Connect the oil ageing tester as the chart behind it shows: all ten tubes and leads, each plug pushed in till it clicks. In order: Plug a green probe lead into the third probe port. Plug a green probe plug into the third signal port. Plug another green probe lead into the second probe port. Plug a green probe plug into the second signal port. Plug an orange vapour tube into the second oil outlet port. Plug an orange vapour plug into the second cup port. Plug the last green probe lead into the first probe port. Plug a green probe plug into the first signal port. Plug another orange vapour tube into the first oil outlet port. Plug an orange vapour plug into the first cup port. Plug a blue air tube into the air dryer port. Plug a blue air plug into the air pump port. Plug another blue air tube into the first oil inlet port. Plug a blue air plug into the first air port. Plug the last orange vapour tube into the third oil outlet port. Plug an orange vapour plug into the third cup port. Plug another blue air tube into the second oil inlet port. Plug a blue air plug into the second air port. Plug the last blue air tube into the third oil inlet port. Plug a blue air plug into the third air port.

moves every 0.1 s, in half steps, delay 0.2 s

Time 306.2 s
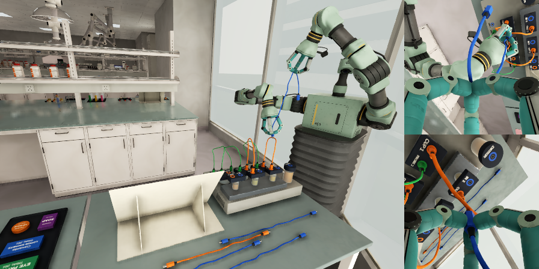C519 R600581498518591462551458424008t500486632i510505631m491504631e573545586 L615501504477590536548543423000t500508633i506496633m493496633e670497456

B486464471
B482454463
B480447457
B478443452
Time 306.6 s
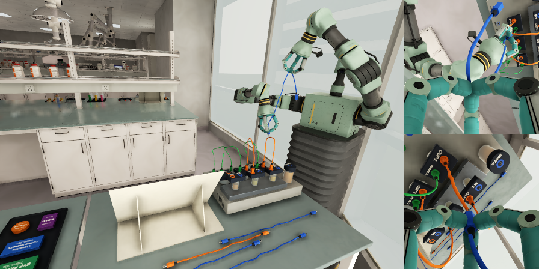C519 R595581514516591462546459421008t500486632i510505631m491505631e573545610 L610501518479590538543543421000t500508633i506496633m493496633e660496472

B477441451
B477442452
B478446455
B481452459
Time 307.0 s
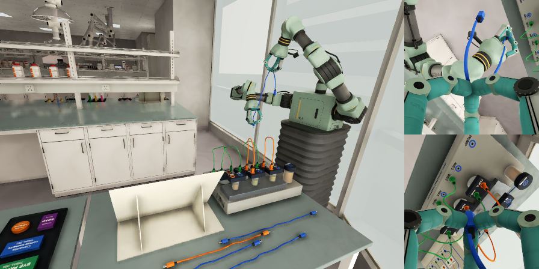C519 R584581554511591459535458416008t500486632i510505631m491505631e576545650 L600501558485591540532542415000t500508633i506496633m493496633e644497502

B484459466
Rt500515487m520490483 B488469474
B493481484
B498492494
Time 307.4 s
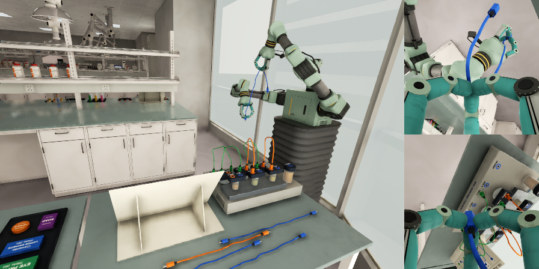C519 R581580589506591458525458413008t500486632i510505631m491505631e582545679 L597501591489591541522542412000t500508633i506496633m493496633e635497525

B500496503
B500495511
B500491519
B500486526
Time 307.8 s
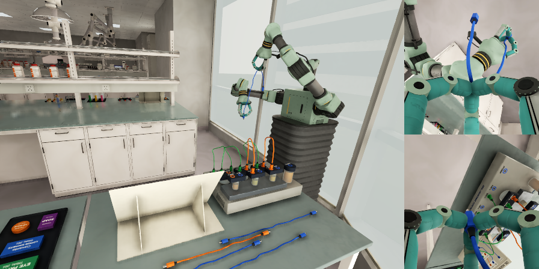C519 R581581590506591459525459412008t500486632i510505631m491505631e581545682 L596501591490590542522543412000t500508633i506496633m493496633e635497528

B499482532
B499478538
B500474545
Ri480490484m521491484 B500471551
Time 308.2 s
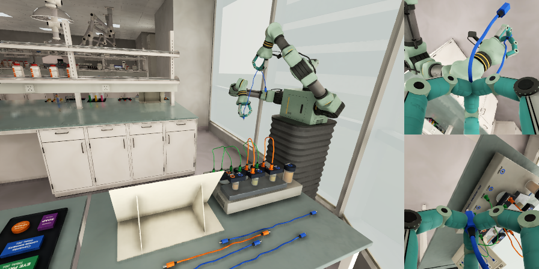C519 R579580588509591459533458415008t500486632i510505631m491505631e573545679 L595501591486591540529542414000t500508633i506496633m493496633e638497531

B500468557
B501465562
B501462568
B501459572
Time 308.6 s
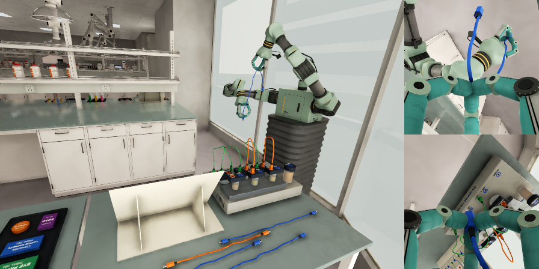C519 R578581582515591461543459420008t500486632i510505632m491505632e557545671 L593501587481590538541543419000t500508633i506496633m493496633e645497534

B501457577
B502455580
B501453584
B501451586
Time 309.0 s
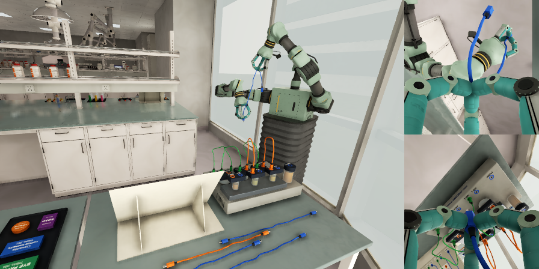C519 R577580574522591465559458431008t500486632i510505632m491505632e538545656 L591501582473590533556543429000t500508633i506496633m493496633e653497541

B502450589
B503449590
B502448592
B502448592
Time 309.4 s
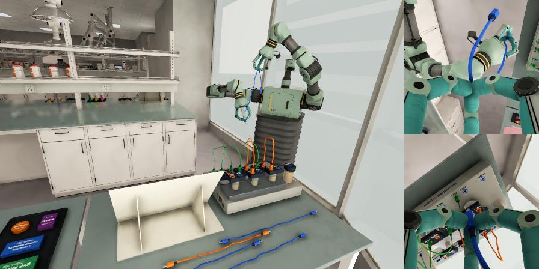C519 R578580564530591471574458447008t500486632i510505632m491505632e521545634 L590501575466590526572543445000t500508633i506496633m493496633e660497550

B502448592
B502448592
B502449591
B502450589
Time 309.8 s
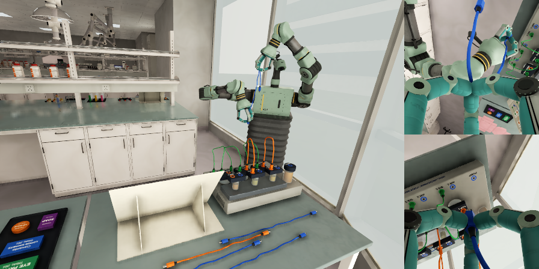C519 R583581553537591481586458470008t500486632i510505632m491505632e509545607 L591501567460590515584543468000t500508633i506496633m493496633e665497561

B502451586
B501453584
B501455581
B501457577
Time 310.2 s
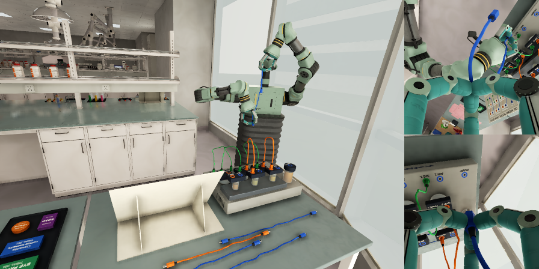C519 R588581546540591489590458489008t500486632i510505632m491505632e504545579 L593501561458590506589543486000t500508633i506496633m494496633e667497573

B501459573
B501461568
B501464563
B500467558
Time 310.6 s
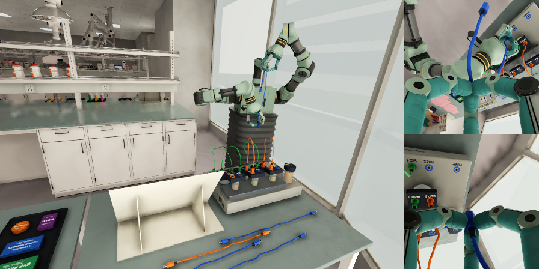C519 R595581540542591498591458509008t500486632i510505632m491505632e506545555 L597501556457590497590543506000t500508633i506496633m494496633e666497583

B500471552
B500474546
B500478539
B500482532
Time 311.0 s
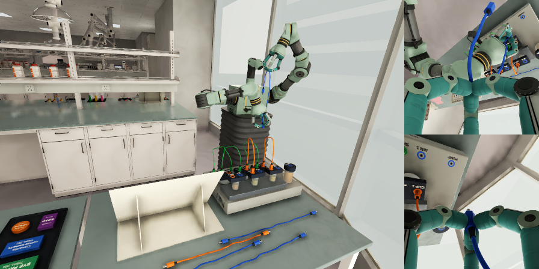C519 R600581537542591505588458523008t500486632i510505632m491505632e510545539 L599501553458590491588543520000t500508633i506496633m494495633e664497590

B500486525
B500489519
B500493512
hold
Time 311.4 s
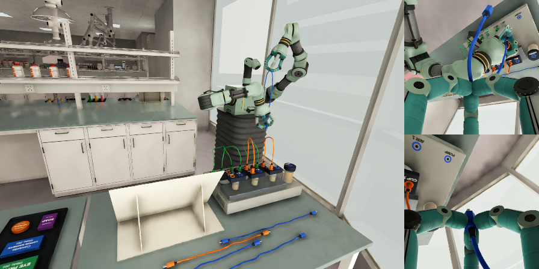C519 R604581535541591508586458530008t500486632i510505632m491505632e513545530 L602501551459590487586543527000t500508633i506496633m494495633e663497593

hold
hold
hold
Rt500515487i479491484m521492483
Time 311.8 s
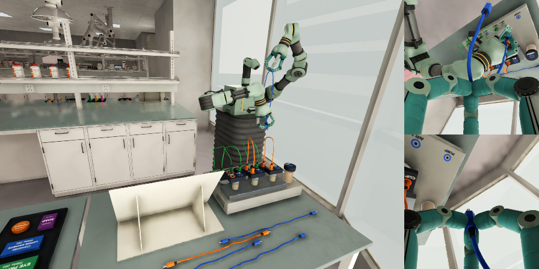C519 R605580535541591509585458532008t500486632i510505632m491505632e513545529 L602501551460590486586543529000t500508633i506496633m494495633e663497594

hold
hold
hold
hold
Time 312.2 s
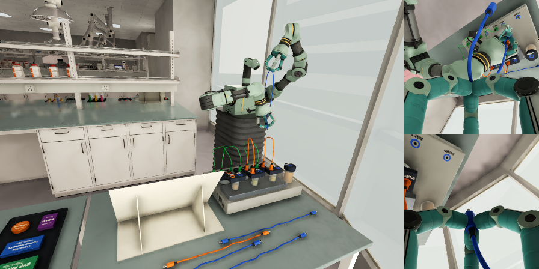C519 R604581535541591509585458532008t500487631i510506632m491505632e513545529 L602501551460590487586543529000t500508633i506496633m494495633e662497594

hold
hold
hold
B500500501
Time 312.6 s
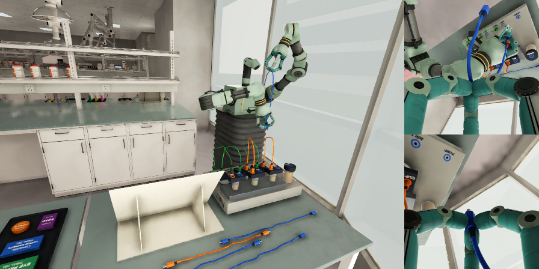C519 R605581535541591509585458531008t500487631i510506632m491505632e513545529 L602501551460590486586543529000t500508633i506496633m494495633e662497594

B505496509
B516490525
Li478513477 B527483541
B532481549
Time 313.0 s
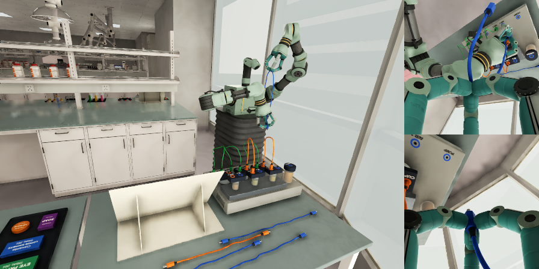C519 R606580535541591509585459533008t500487631i510506632m491505632e516545525 L603501551460590486585543530000t500508633i506496633m494495633e663497593

B528483543
B518489527
hold
hold
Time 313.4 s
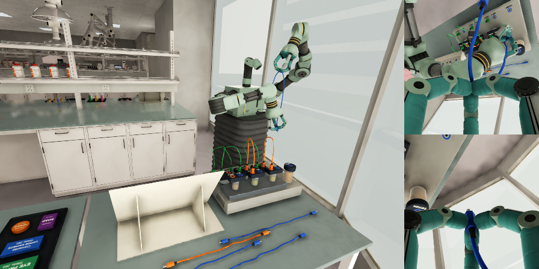C519 R619582521539591515580458542008t500487631i510506632m491505632e530545505 L615502536462591482581542540000t500508633i506496633m494495633e668497589

hold
hold
hold
hold
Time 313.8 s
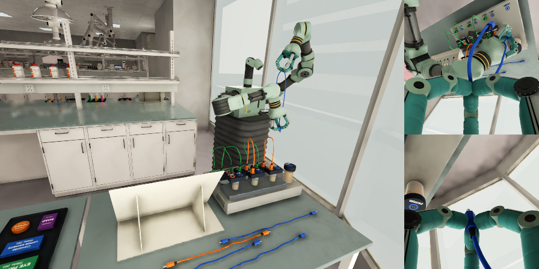C519 R619579526539591514580459544008t500487631i510506632m491505632e530545505 L614500542462590480581543540000t500508633i506496633m494495633e669496590

hold
hold
hold
hold
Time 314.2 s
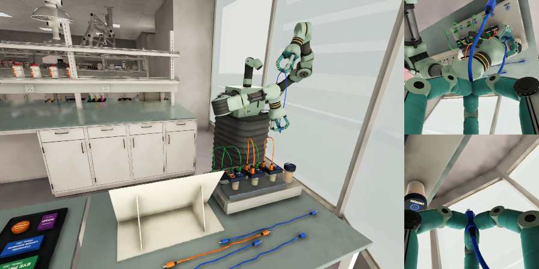C519 R620581522539591515580458543008t500487631i510506632m491505632e530545505 L615502537462591481581542541000t500508633i506496633m494495633e668497589

hold
hold
L501500498
L502498501
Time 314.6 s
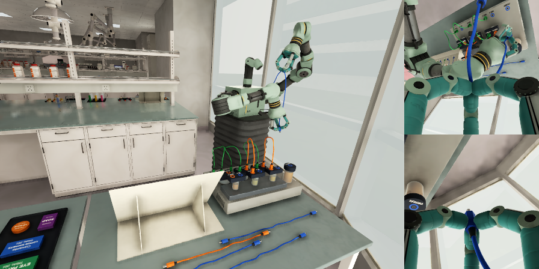C519 R619580524539591514580458543008t500487631i510506632m491505632e530545505 L615501539462590481581543540000t500508633i506496633m494495633e668497590

hold
hold
hold
R501496506
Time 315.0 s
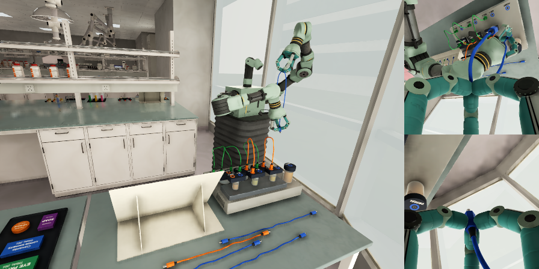C519 R619581523539591515580458543008t500487631i510506632m491505632e530545505 L615501539462590481581543540000t500508633i506496633m494495633e668496590

hold
hold
hold
hold
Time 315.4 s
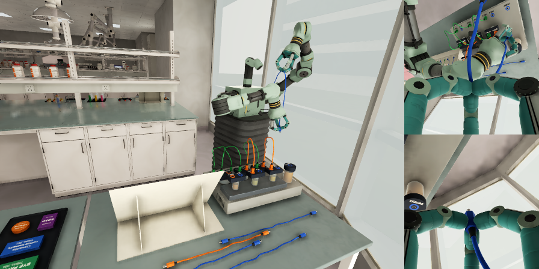C519 R619580524539591515580458543008t500487631i510506632m491505632e530545505 L615501539462590481581543540000t500508633i506496633m494495633e668496590

hold
hold
hold
hold
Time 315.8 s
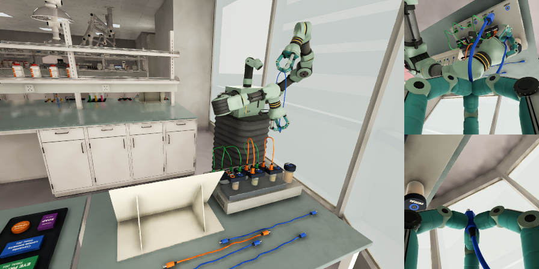C519 R619580523539591515580458543008t500487631i510506632m491505632e530545505 L615501539462590481581543540000t500508633i506496633m494495633e668496590

Ri479490483m522492483
hold
R500498503 L502500504
R502502494498500503500 L506508502
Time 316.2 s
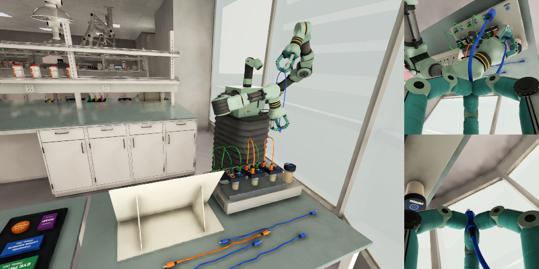C519 R619580523539591515580458543008t500487631i510506632m491506632e530545505 L615501539462590481581543540000t500508633i506496633m494495633e668496590

R505510481498500506500 L512522497
R511522456495500514500 L527548488500498500500
R515536431494502521500 L540574480500496500500
R520546412492502527500 L552594475500496500500
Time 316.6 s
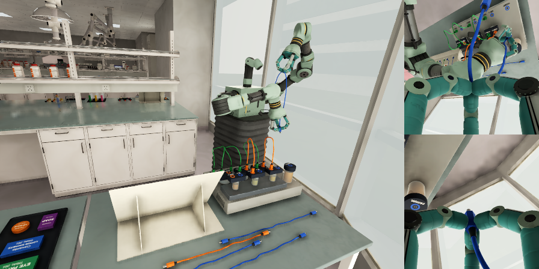C519 R620582521537592514581461544008t500487631i510506632m491506632e531545505 L616504538462590481581543541000t500508633i506496633m494495633e671499589

R522552403492502530500 L558604471500494500500
R521554400491502528500 L559608470
R519558403492502527500 L559610470500494500500
R515566411491500521500 L556610470
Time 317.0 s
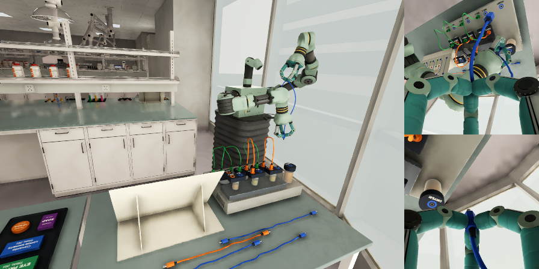C519 R622589507525596511586473544008t500487631i510506632m491506632e540543504 L624518533462590480580543543000t500508633i506496633m494495633e681512586

R514574423493500515500 L556610470500496500500
R517578442 L556608470501494498500e541592496
R518574463 L559610470
R518560483 L558606471501494498500
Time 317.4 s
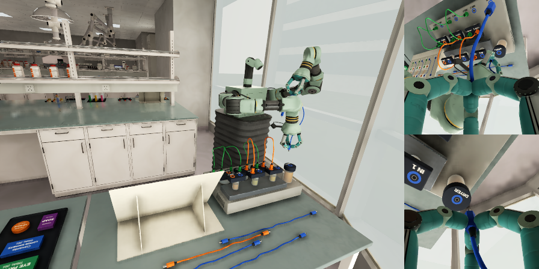C519 R625600493513599508588485545008t500487631i510506632m491506632e549546503 L633536528463590479579543545000t500508633i506496633m494495633e689527585

R515542497 L555602471
L544582479500496500500
L531560486
L518534493
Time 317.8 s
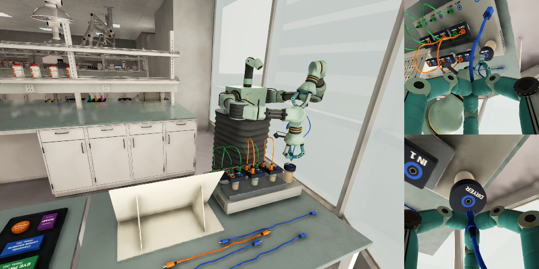C519 R628611489512599507588486545008t500487631i510506632m491506632e552551503 L642553522464591479578542547000t500508633i506496633m494495633e694539585

R499498504 L508516499
hold
hold
hold
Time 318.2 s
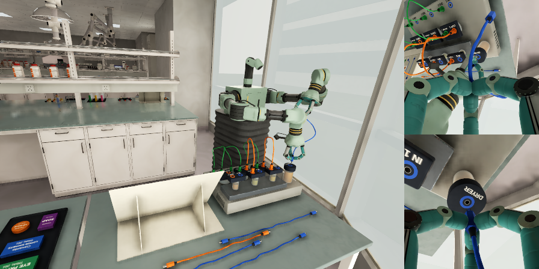C519 R628611489513599507588486545008t500487631i510506632m491506632e552551503 L645560520464591478577542548000t500508633i506496633m494495633e696543586

L500496503
hold
hold
hold
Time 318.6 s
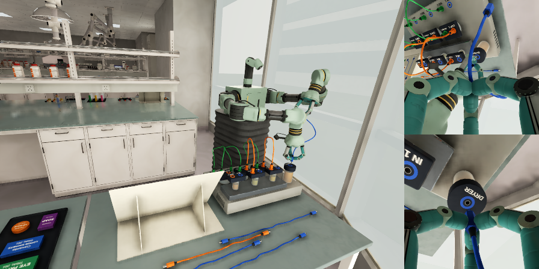C519 R628611489513599507588486545008t500487631i510506632m491506632e552551503 L645560520464591478577542548000t500508633i506496633m494495633e696542586

hold
hold
Rt500514488i478490482m522492482
R499498504
